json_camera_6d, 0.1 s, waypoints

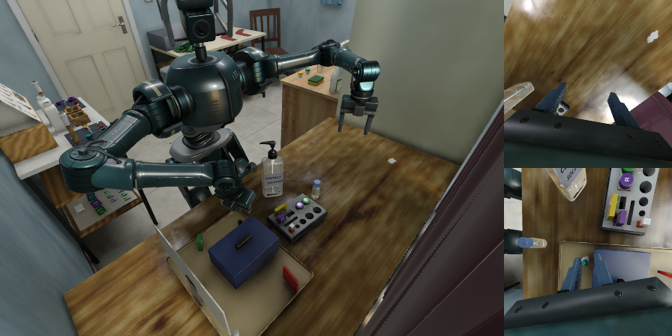R -25 126 813, 22 52 82, 86 30 -42, 23. L 366 -140 928, 5 76 64, 96 15 -25, 78. Base. Camera 744, -5 -76 -65
{"right": {"position": [-0.025, 0.126, 0.813], "rotation": [0.464, -0.799, 0.384, 0.858, 0.296, -0.420], "gripper": 0.023}, "left": {"position": [0.366, -0.140, 0.928], "rotation": [0.287, -0.627, 0.724, 0.957, 0.149, -0.250], "gripper": 0.078}, "base": [0.000, 0.000, 0.000]}

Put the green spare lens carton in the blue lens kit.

{"right": {"position": [-0.060, 0.131, 0.799], "rotation": [0.392, -0.781, 0.487, 0.907, 0.240, -0.345], "gripper": 0.028}, "left": {"position": [0.366, -0.140, 0.928], "rotation": [0.287, -0.627, 0.724, 0.957, 0.149, -0.251], "gripper": 0.078}, "base": [0.001, -0.001, 0.000]}
